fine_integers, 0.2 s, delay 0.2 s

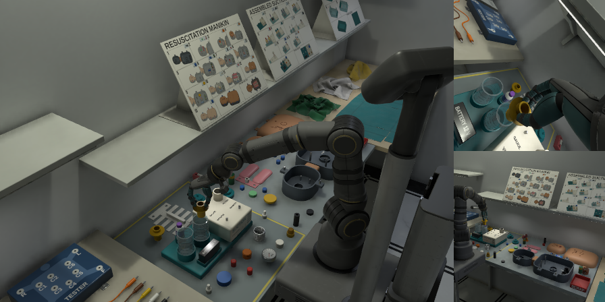R 468 154 190, 1 -1 -100, 94 33 0, 19, tips 13 22 104, 21 54 105, 6 54 105. Base. Camera -160 892 1018, 48 -68 -55, -82 -58 0
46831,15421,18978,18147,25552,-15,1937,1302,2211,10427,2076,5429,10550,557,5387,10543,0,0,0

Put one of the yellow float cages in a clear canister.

46783,15978,15378,18039,25650,33,493,1450,3593,10034,1930,4663,10337,529,4722,10306,-1,2,3
